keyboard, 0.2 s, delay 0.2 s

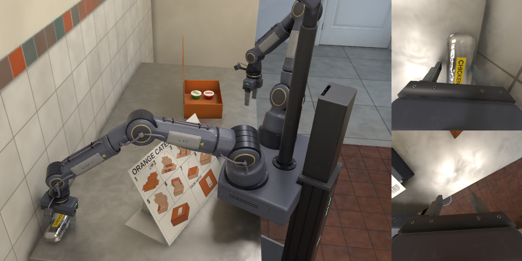R 276 884 1613, 0 100 0, 53 0 85, 70. L -455 1023 950, -13 99 2, -98 -13 16, 74. Base. Camera 1046, 1 55 83, 100 -2 0

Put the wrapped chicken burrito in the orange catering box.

L> x4
